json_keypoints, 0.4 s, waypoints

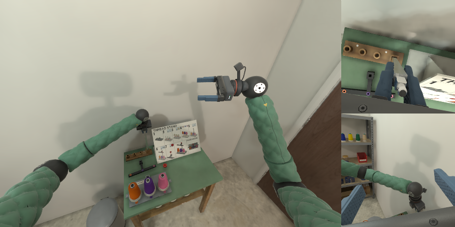R 620 -149 712, 18 98 -7, 94 -15 31, 110. L 859 179 266, 30 9 -95, 29 -96 0, 16. Camera 155 -4 885, 84 -3 -54, -4 -100 0
{"right": {"points": [597.7, -266.9, 720.8, 559.0, -139.3, 691.9, 680.7, -159.3, 732.8]}, "left": {"points": [822.9, 168.2, 379.6, 864.2, 162.2, 265.7, 853.8, 196.3, 265.7]}}

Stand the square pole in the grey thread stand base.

{"right": {"points": [596.9, -266.7, 721.1, 558.3, -139.0, 692.1, 680.0, -159.0, 733.1]}, "left": {"points": [675.5, 155.7, 397.9, 714.7, 157.1, 284.1, 708.9, 176.2, 284.1]}}
